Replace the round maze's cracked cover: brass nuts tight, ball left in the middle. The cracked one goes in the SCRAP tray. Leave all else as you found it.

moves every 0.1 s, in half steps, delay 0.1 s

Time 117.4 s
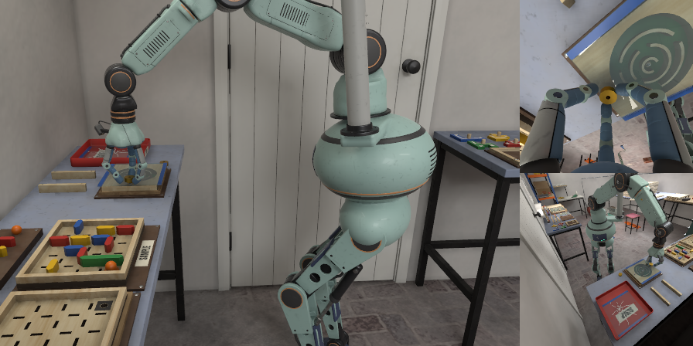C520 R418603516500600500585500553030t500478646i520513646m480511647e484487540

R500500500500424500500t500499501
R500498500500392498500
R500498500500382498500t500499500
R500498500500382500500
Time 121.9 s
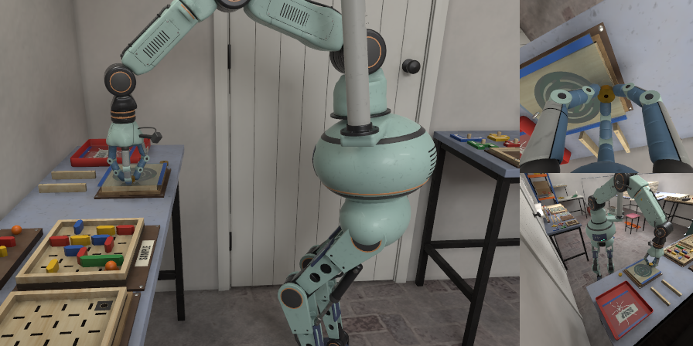C520 R418603517500600500414500448021t500481647i515510646m484507647e484487540

R499500496500620500500
R499500496500618500500
R499500496500616502500
R498500498500620502500t500510496i492493496m513495494
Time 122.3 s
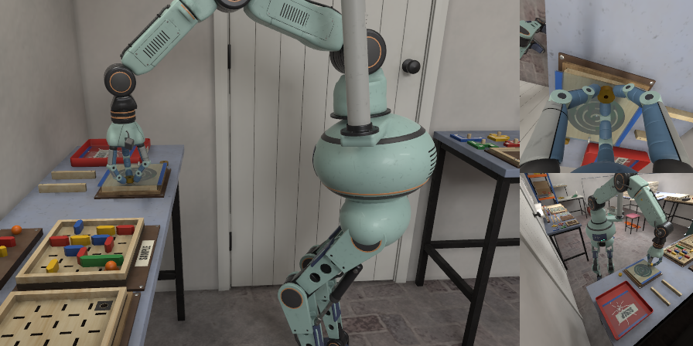C520 R419603517500600500403500524021t500482646i515511646m483508647e484488540

R498500498500620502500
R497500497500618502500
R497500497500620502500
R497500497500620502500
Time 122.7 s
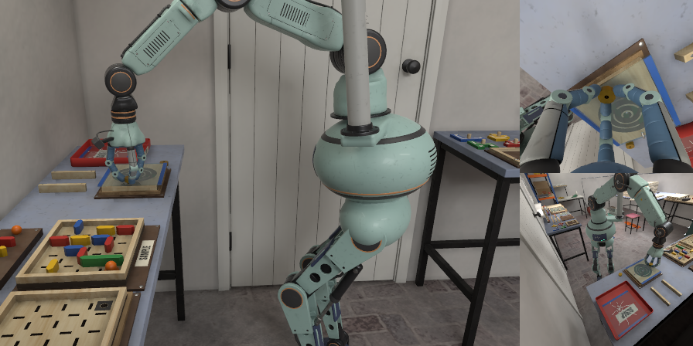C520 R419603517500600500469500595021t500482646i516511647m484509647e484487540

R497500497500618502500
R497500497500618502500
R496500499500618502500t500504498i495496498m506496497
R496500499500620502500t500499500i499500500m500499500
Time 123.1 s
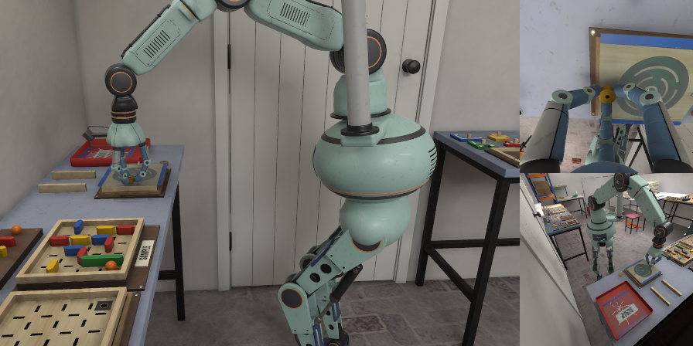C520 R419603517500600500545500589021t500483646i516512647m484509647e484487540

R496500499500592500500t500497500i501501500m498501500
R498500500500544500500t500495500i503502500m496501500
Rt500495500i503502499m496501499
Rt500497500
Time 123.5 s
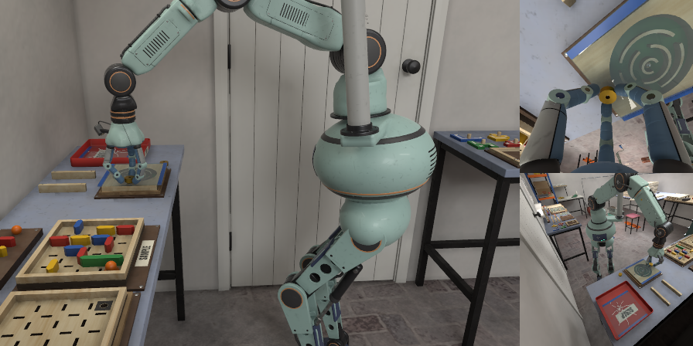C520 R418603517500600500584500554028t500479646i518513647m481511647e484487540

R500500500500500500500i502500500
R500500500500474500500t500499500i501499500
R500500500500426500500
R500498500500392500500i500499500
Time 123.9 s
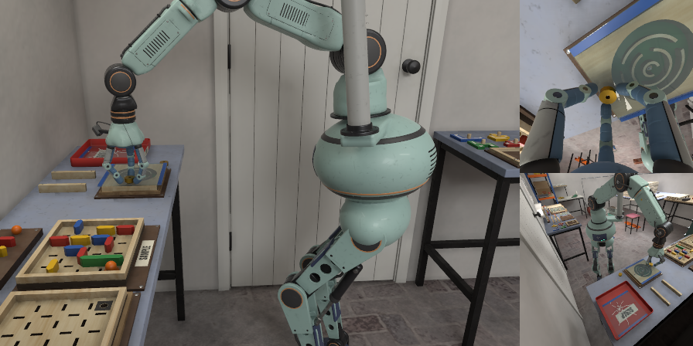C520 R418603516500600500575500566032t500477646i521513647m479512647e484487540

R500498500500382500500m501500500
R500498500500384500500
R500500500500382498500
R500500500500382498500
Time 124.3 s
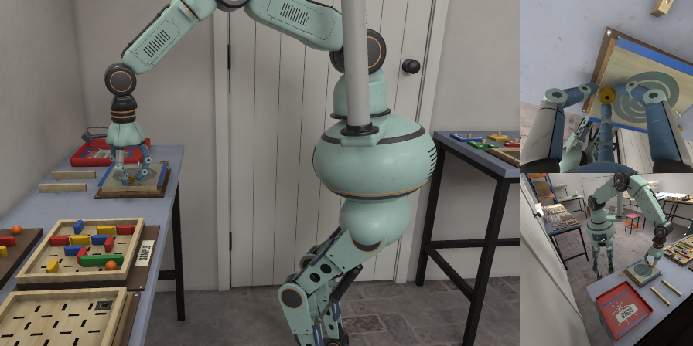C520 R418603516500600500484500599032t500476646i521512647m479512647e484487540

R500500500500382500500
R500500500500382500500
R500500500500380500500
R500500500500384498500
